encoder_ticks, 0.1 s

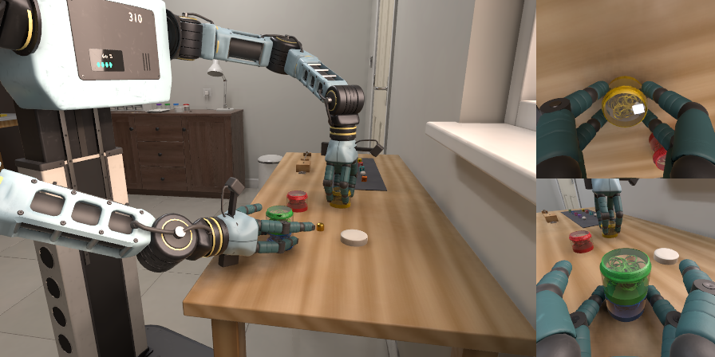R joints 44 40 -88 88 9 23 129, 460 18 818, 30 93 -19, 95 -31 0, 112, tips 19 -66 131, 19 66 131, -19 30 137, -19 -30 137. L joints 80 52 -104 90 -97 69 -47, 492 277 809, 0 0 -100, 5 -100 0, 34, tips 19 25 132, 19 -26 132, -19 -27 131, -19 25 132. Torso joints 695. Base. Camera 736 -501 1077, -48 84 -27, 87 49 -2
2543,2507,1047,3044,2146,2305,3512,112,19,-66,131,19,66,131,-19,30,137,-19,-30,137,2959,2643,870,3076,946,2829,1515,34,19,25,132,19,-26,132,-19,-27,131,-19,25,132,695,0,0,2048

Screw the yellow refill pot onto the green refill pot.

2543,2507,1047,3044,2146,2305,3511,112,19,-66,131,19,66,131,-19,17,135,-19,-15,135,2975,2653,884,3096,952,2856,1656,16,19,10,127,19,-6,125,-19,-6,124,-19,6,125,695,0,0,2048
